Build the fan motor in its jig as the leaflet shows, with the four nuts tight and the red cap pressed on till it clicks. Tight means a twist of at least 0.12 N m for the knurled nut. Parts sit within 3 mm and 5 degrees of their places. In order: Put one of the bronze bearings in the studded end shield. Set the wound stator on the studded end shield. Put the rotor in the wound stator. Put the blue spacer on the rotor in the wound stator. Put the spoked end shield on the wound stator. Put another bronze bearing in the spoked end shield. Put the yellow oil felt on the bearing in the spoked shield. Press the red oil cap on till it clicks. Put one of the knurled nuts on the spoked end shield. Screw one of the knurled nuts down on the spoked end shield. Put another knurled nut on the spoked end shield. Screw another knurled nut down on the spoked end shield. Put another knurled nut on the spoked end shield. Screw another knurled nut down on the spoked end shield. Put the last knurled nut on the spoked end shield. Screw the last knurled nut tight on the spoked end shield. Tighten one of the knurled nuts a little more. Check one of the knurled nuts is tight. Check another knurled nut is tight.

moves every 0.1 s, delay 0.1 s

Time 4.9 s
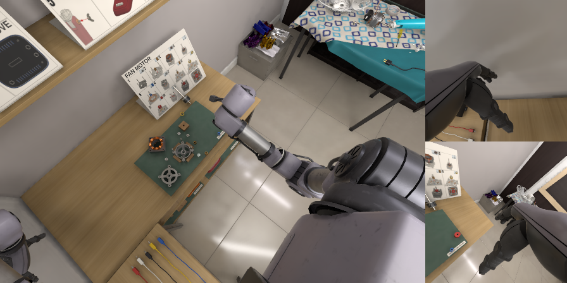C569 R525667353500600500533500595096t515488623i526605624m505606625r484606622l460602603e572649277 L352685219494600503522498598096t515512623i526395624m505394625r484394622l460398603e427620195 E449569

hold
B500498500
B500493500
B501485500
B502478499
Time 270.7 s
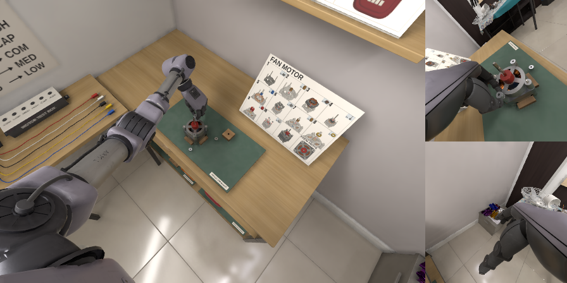C563 R609646216512594532594500465096t515488623i526605624m505606625r484606622l460602603e531653168 L482682375501600500424501566004t514467624i522440626m505457574r489460566l473463560e447620317 E543563

hold
Li500503500
Lt502501500i500500499
Lt502504500i501497500
L500500500500501500500t501504500i500496499
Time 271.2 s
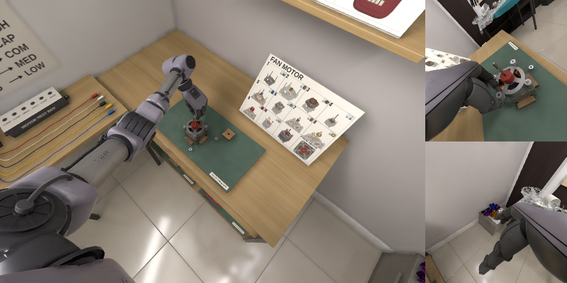C563 R609646216512594532594500465096t515488623i526605624m505606625r484606622l460602603e531653168 L482682375500600500424500565006t516469624i522439625m505457574r489460566l473463560e447620317 E543563

L500500500500500500500t500503500i500496500
L500500500500496500500
L499500501500479501500t499500500
L498501501500461500500
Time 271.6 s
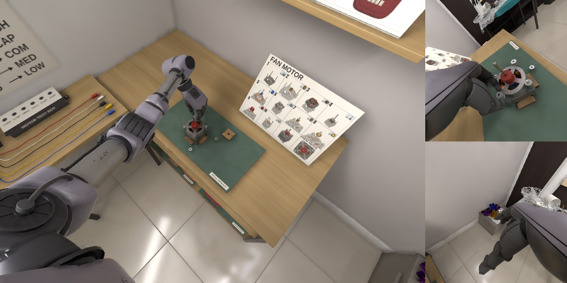C563 R609646216512594532594500465096t515488623i526605624m505606625r484606622l460602603e531653168 L482682375499600500417499555011t516472624i522436625m505457574r489460566l473463560e443623315 E543563

L497501499500452499500
L499500499500452499500
L500500500500451499500
L500500500501452499500
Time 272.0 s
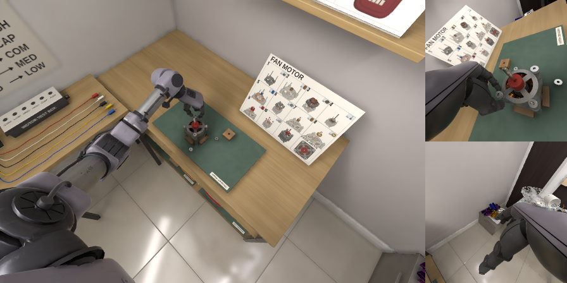C563 R609646216511594532594500465096t515488623i526605624m505606625r484606622l460602603e532653168 L482682375499600499401499485010t515471624i522436625m505457574r489460566l473463560e422633302 E543563

L499500499501452499500
L499500499501451499500
L500500499501451499500
L500500500501455500500t500498500
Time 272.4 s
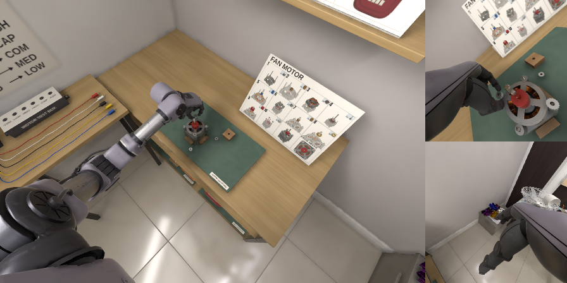C563 R609646216512594532594500465096t515488623i526605624m505606625r484606622l460602603e531653168 L481682375500600499429499430010t515471624i522436625m505457574r489460566l473463560e419639293 E543563

L501499500501473500500t500495500i499503500
hold
L499500501i500504500
L499500501500504501500t500499499i500499500
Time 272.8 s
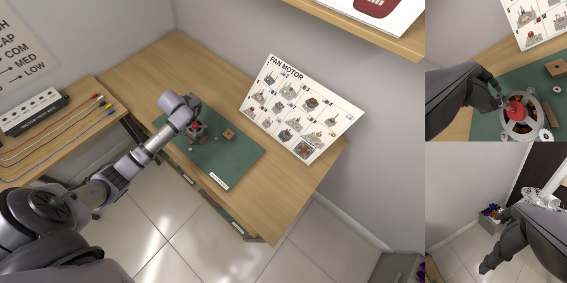C563 R609646216512594532594500465096t515488623i526605624m505606625r484606622l460602603e531653168 L481682375501600500456500410006t515468625i522438625m505457574r489460566l473463560e425644286 E543563

L500500501500521501500t501494498i500503499m500500499r500500499l500500499
L501500501500539500500t501489497i499508497m500500497r500500497l500500497
L500500502500546500500t502484495i499513495m500500497
L501499502500547499500m500500497r500500497l500500497
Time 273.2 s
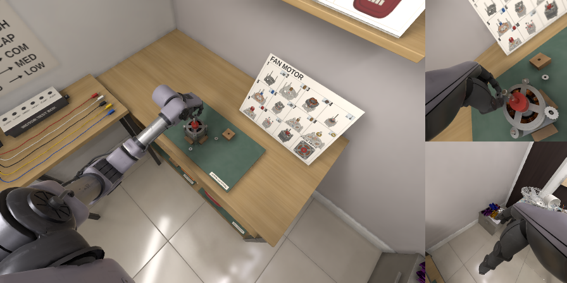C563 R609646216511594532594500465096t515488623i526605624m505606625r484606622l460602603e532653168 L481682375499600500419499441002t516466624i522441624m505456572r489460564l473463557e419638293 E543563

L501499501500548499500i499512496m500500497r500500497l500500498
L501499502500549499500i499511496m500500497l500500498
L502499501500548499500m500500497r500500497l500500498
L502499501500548500500m500500497l500500498
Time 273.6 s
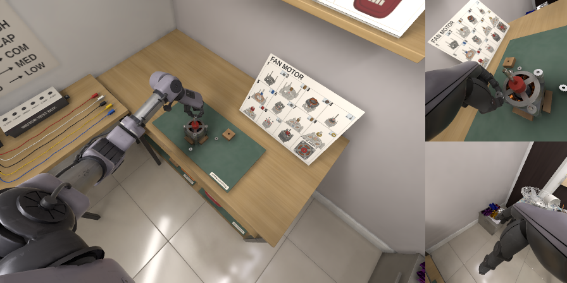C563 R609646216512594532594500465096t515488623i526605624m505606625r484606622l460602603e531653168 L481682375500600501400500510002t515465624i522441624m505456568r489460561l473463555e426630306 E543563

L502499501500548500500m500500497r500499497l500499498
L502499500499545500500
L502499499499529500500i499511496m500500497r500499498l500499498
hold
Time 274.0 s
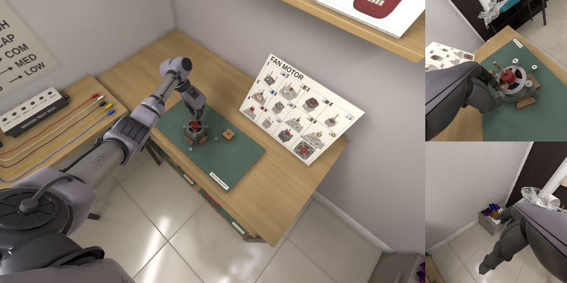C563 R609646216512594532594500465096t515488623i526605624m505606625r484606622l460602603e531653168 L482682375501600500423501564000t515464623i522441624m505456565r488459558l473462553e446621317 E543563

Lm500499498r500499498l500499499
hold
hold
Lr500499500l500499499
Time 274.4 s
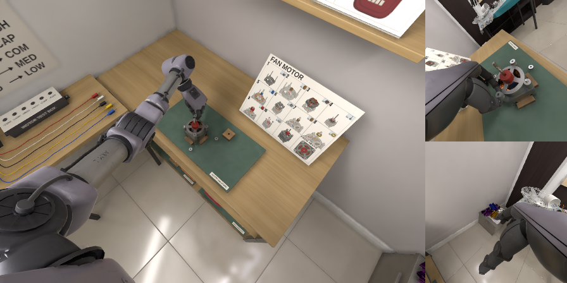C563 R609646216512594532594500465096t515488623i526605624m505606625r484606622l460602603e531653168 L482682375500600500424500565002t514465623i522441625m505455563r488458556l473461552e447620317 E543563

Lt501493498i499506498
L501500500500501500500t500499500i500500501r500501500l500501500
Lt500501500i500499500r500501500l500501501
hold
L500500500500488501500t500500499i500499499
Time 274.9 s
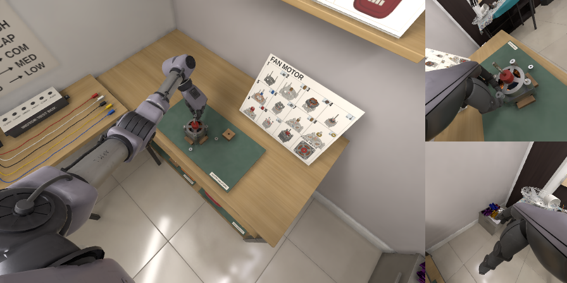C563 R609646216512594532594500465096t515488623i526605624m505606625r484606622l460602603e531653168 L482682375500600500425500566005t514467624i522439625m505455563r488458556l473461552e447620317 E543563

L499500501500469501500t500501500i500499500
L497501500500456500500i500498500
L498501499500452499500t500501500i500499500
L499500499500452499500
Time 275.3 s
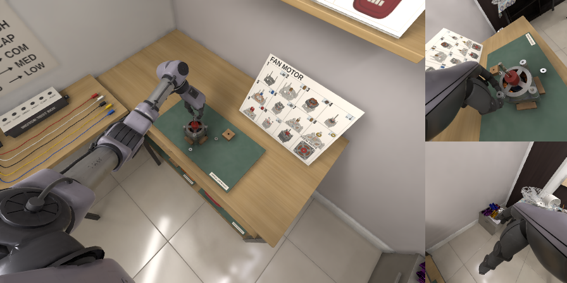C563 R609646216511594532594500465096t515488623i526605624m505606625r484606622l460602603e532653168 L482682375498600500403498522006t514468624i522438625m505455563r488458556l473461552e428630307 E543563

L499499500500451499500t500501500m500501502r500500502l500500501
L499500500501450499500t501502500m500501506r500501505l500501504
L499500499501451499500i500499501r500501505l500501504
L500500499501452499500t500502501m500500506r500501505l500501505
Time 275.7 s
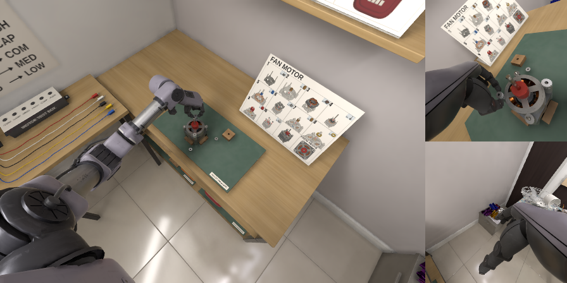C563 R609646216511594532594500465096t515488623i526605624m505606625r484606622l460602603e532653168 L481682375499600499412499452007t515469624i522438625m505457567r488459559l473462554e419638294 E543563

L499500500501451500500i500499501m500500505r500501505
L499500500501463500500t500498500i500502500m500500505r500501505l500500503
L500499500501481500500t501499500i500501500
L500500501501496501500t501494499i500506499m500500501r500500501
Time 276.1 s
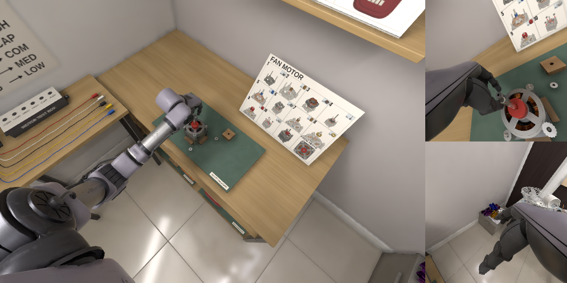C563 R609646215512594532594500465096t515488623i526605624m505606625r484606622l460602603e531653168 L481682375501600499455499411008t515470624i522438626m505457573r489460566l473462559e425644286 E543563

L499500501501501501500t501489497i499510496m500500497r500500497l500500498
L500500500501512500500t501484495i499514494
L501500501500531500500i499512495m500500497r500500497l500500497
L500499502500544500500m500500497r500500497l500500498
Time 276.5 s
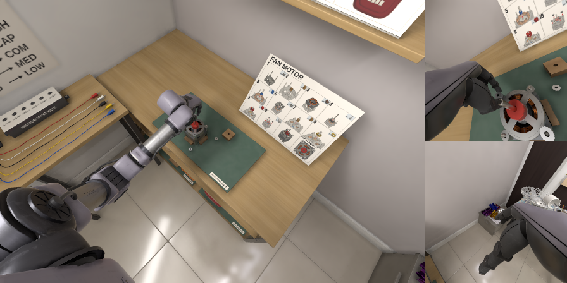C563 R609646215512594532594500465096t515488623i526605624m505606625r484606622l460602603e531653168 L481682374500600500444500417002t514466624i521442624m505457571r489460563l473462557e421642289 E543563

L500499503500547500500m500500497l500500498
L500499502500547500500m500500497r500500497l500500498
L500499502500548499500m500500497r500499497l500500498
L501499502500549499500m500500497l500499498
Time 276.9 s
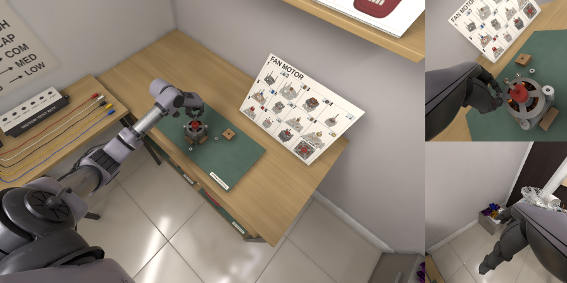C563 R609646215512594532594500465096t515488623i526605624m505606625r484606622l460602603e531653168 L482683374499600500404499474000t515464623i521444623m505457567r489460560l473462555e421633301 E543563

L501499502500548500500m500500497r500499497l500499498
L501499502500548500500i499511496m500499498r500499498l500499498
L502499502500548500500m500499498
L502498501499537500500r500499499l500499499
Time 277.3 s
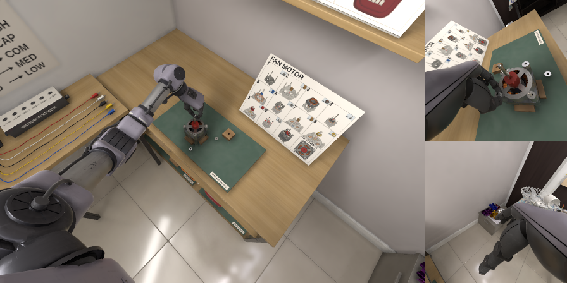C563 R609646216512594532594500465096t515488623i526605624m505606625r484606622l460602603e531653168 L482683375500600501410500544000t515462622i521444624m505456564r488458557l473461552e440624314 E543563

L502499500499519500500t502491497m500499499r500499499
L501499500t502490497l500499499
L500499499500501501500
L501499500
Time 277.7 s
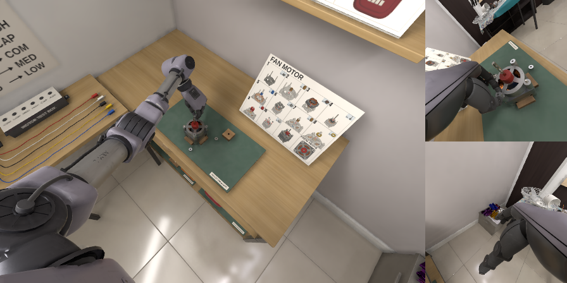C563 R609646216512594532594500465096t515488623i526605624m505606625r484606622l460602603e531653168 L482682375500600500424500565000t514463623i521443624m505455563r488457556l472460551e447620317 E543563

hold
hold
Lt502493498i500506498
L501500500500501500500t500499500i500501500
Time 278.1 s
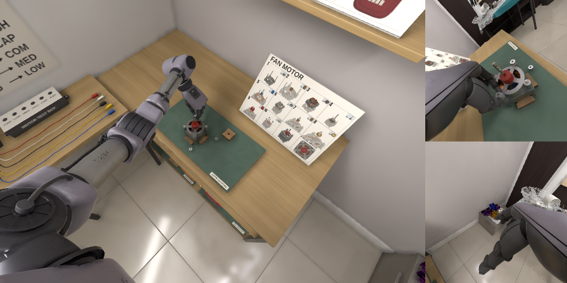C563 R609646216512594532594500465096t515488623i526605624m505606625r484606622l460602603e531653168 L482682375500600500424500565002t514465624i521442625m505455563r488457556l472460551e447620317 E543563

Lt500500499i500501500
L500500500500496500500t500500499i500501499
L499501501500478500500i500500499
L499501502500461500500t500499500
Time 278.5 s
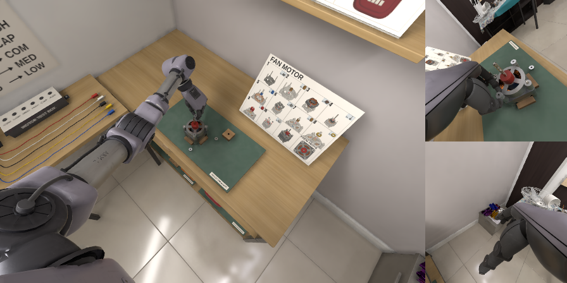C563 R609646216512594532594500465096t515488623i526605624m505606625r484606622l460602603e531653168 L482682375499600500416499555005t513467623i522440625m505455563r488457556l472460551e442623315 E543563

L498500500500453500500t500501500i500499500
L498500500500452499500
L499500500501452498500t501501500
L499500500501451499500i500500499
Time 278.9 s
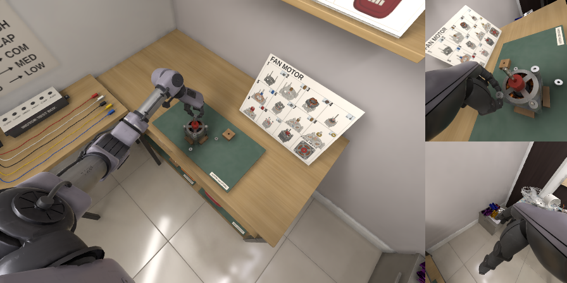C563 R609646216511594532594500465096t515488623i526605624m505606625r484606622l460602603e532653168 L482682375499600500401499487006t513468623i522439625m505455563r488457556l472460551e422633303 E543563

L499500499500451499500
L499500499501451499500i500501500
L499500499501452500500
L500500499501455500500t501501501i500497501m500502512r500503510l501502509
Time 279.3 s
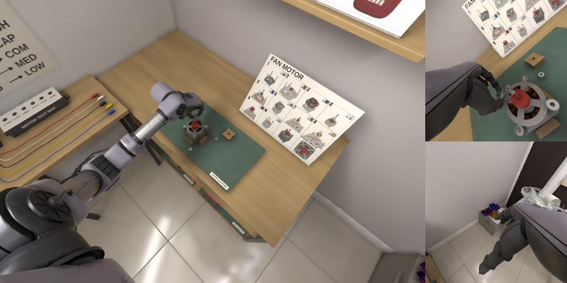C563 R609646216512594532594500465096t515488623i526605624m505606625r484606622l460602603e531653168 L481682375500600499428499430006t514468623i522439624m505455563r488457556l472460551e419639293 E543563

L500500500501472500500t501500501
Lt501496499i500503499m500501508l500501506
Lt501490497i499511497m500499499r500499499l500500499
L500500501501504501500t500501501i500499501m500500501r500500501l500500501
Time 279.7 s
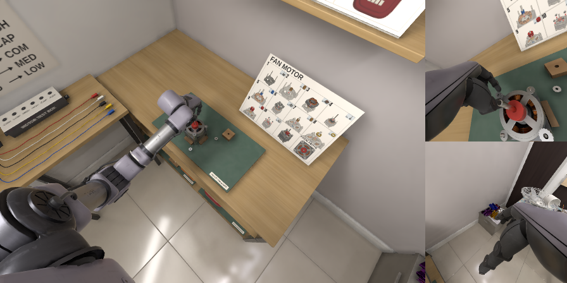C563 R609646216512594532594500465096t515488623i526605624m505606625r484606622l460602603e531653168 L481682375500600500456500410003t515467624i522440624m505457573r489460565l473462558e425644286 E543563

L501500501500521500500t500500501i500497501
L500500501500539500500t501495499i500503499m500500501r500500501l500500501
L499500502500547500500t501486496i499512496m500500497r500500497l500500497
L500500501500547500500t501485495i499514495l500500497
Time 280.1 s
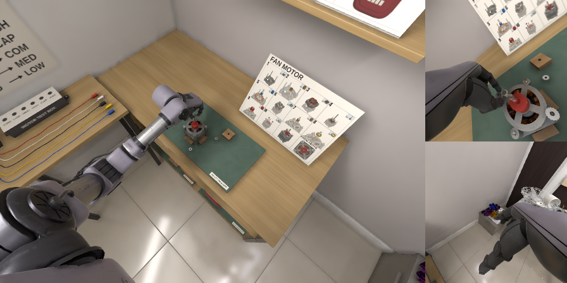C563 R609646216511594532594500465096t515488623i526605624m505606625r484606622l460602603e532653168 L481682375499600500424499435002t516465624i522440625m505457574r489460565l473462559e420640290 E543563

L501500501500547500500m500500497r500500497
L501499501500548499500m500500497r500500497l500500498
L501499501499548499500m500500497l500500498
L501499500499548500500m500500497r500500497l500500498
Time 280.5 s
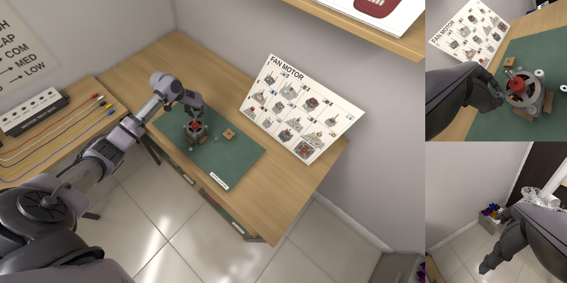C563 R609646216512594532594500465096t515488623i526605624m505606625r484606622l460602603e531653168 L482682375500600500400500509001t515465624i522440625m505457569r489460561l473462555e426630306 E543563

L502499500500549500500m500500497r500499497l500499498
L502500500500545500500
L501499499499528500500m500500497r500499498l500499498
L501499499499511501500
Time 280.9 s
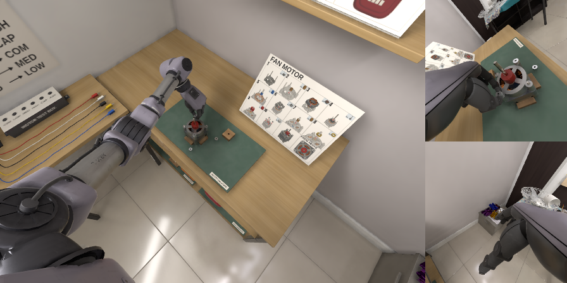C563 R609646216512594532594500465096t515488623i526605624m505606625r484606622l460602603e531653168 L482682375501600501421500562000t515462623i521443624m505457566r488459558l473461553e443623315 E543563

hold
Lt502488496i499511496m500499498r500499499l500499498
hold
hold
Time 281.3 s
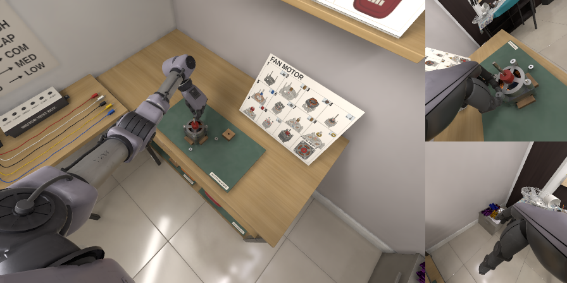C563 R609646216512594532594500465096t515488623i526605624m505606625r484606622l460602603e531653168 L482682375500600500424500565000t513463623i521442625m505456563r488458556l472460551e447620317 E543563

L500500499500501500500t502493498i500506498
Lt501500500i500501500m500501501r500501500l500501501
Li500500499
L500500500500496500500t501499499i500500499
